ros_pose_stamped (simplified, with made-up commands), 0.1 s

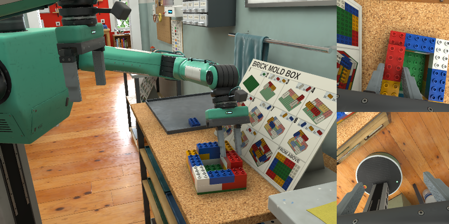R 382 -241 306, 0 0 -100, 0 -100 0, 110. L 670 -38 68, 12 -39 -91, -96 -28 -1, 32. Base. Camera 649 -786 451, -18 92 -33, 98 18 -5
right_pose: {position: {x: 0.3816, y: -0.2411, z: 0.3065}, orientation: {x: -1.000, y: 0.000, z: 0.001, w: 0.001}}
right_gripper: {position: 0.1100}
left_pose: {position: {x: 0.6699, y: -0.0379, z: 0.0681}, orientation: {x: 0.783, y: -0.586, z: 0.169, w: 0.121}}
left_gripper: {position: 0.0319}
base: {forward: 0.0000, left: 0.0000, turn_left: 0.000}

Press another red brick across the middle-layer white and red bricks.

right_pose: {position: {x: 0.3817, y: -0.2411, z: 0.3062}, orientation: {x: -1.000, y: 0.000, z: 0.001, w: 0.000}}
left_pose: {position: {x: 0.6704, y: -0.0378, z: 0.0681}, orientation: {x: 0.784, y: -0.585, z: 0.168, w: 0.121}}
left_gripper: {position: 0.0444}
